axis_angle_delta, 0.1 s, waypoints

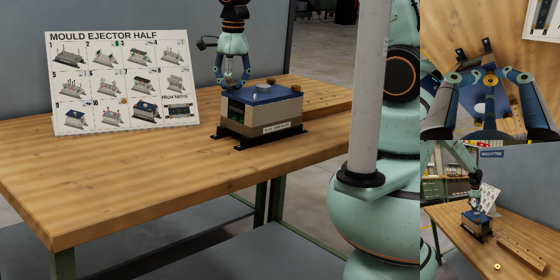R 451 88 1047, 0 0 -100, 65 -76 0, 19, tips 0 -16 145, 15 8 145, -17 10 145. Base. Camera -540 974 1380, 72 -60 -35, -63 -78 4

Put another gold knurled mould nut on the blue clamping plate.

rotation: 0.00 0.00 -1.00 27.4; gripper: 0.5; thumb: -0.2 1.6 -0.9; index: -3.0 -0.5 -1.7; middle: 3.3 -1.8 -2.7
base: 0.0 0.0 0.0
